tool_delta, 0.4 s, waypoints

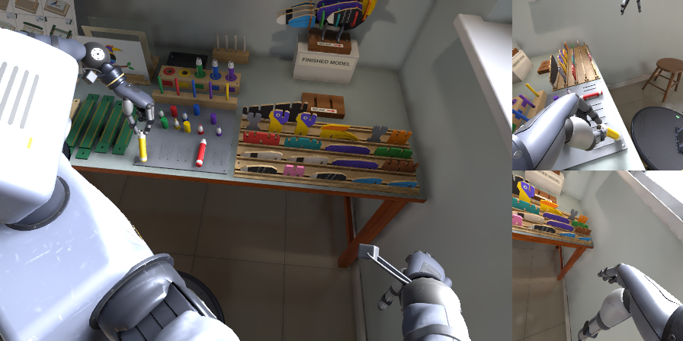R 324 655 184, 0 100 0, 69 0 72, 96, tips 15 -12 123, 21 106 124, 4 106 125, -13 107 122, -28 104 102. L -285 762 635, -3 90 -44, -100 -4 0, 1, tips 15 -35 124, 16 -60 125, 7 -43 70, -10 -40 63, -22 -40 57. Base. Camera 1649, 5 83 55, 100 -6 0

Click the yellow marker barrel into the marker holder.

R500500500 L506495416503494491499t501494499i501505498m500500496r500499497l500499497 B500500499
